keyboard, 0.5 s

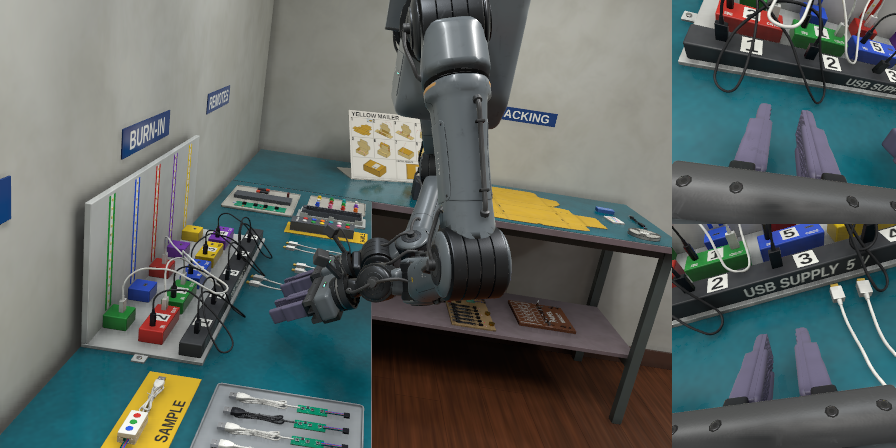R -22 564 1301, -85 50 15, 17 0 98, 25. L -31 543 1134, -84 50 22, 19 -12 97, 27. Base. Camera 605, 4 30 95, 99 -14 0

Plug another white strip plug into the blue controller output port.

B 0 -104 0.0
